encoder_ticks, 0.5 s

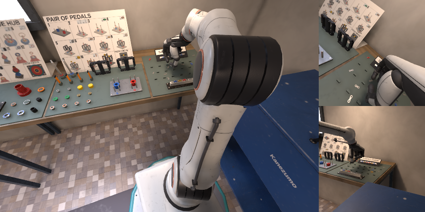R joints 26 7 99 15 53 -60, 631 -186 50, 1 5 -100, 100 9 2, 7, tips 24 46 155, 25 87 157, 9 62 105, -14 57 94, -30 56 84. Torso joints 251. Base. Camera 12 109 510, 59 -21 -78, -36 -93 -1
2348,2125,3172,2218,2649,1366,7,24,46,155,25,87,157,9,62,105,-14,57,94,-30,56,84,251,0,0,2048

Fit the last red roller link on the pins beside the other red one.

2282,2317,2922,2209,2736,1301,7,24,46,155,25,87,157,9,62,105,-14,57,93,-30,56,83,251,0,0,2048
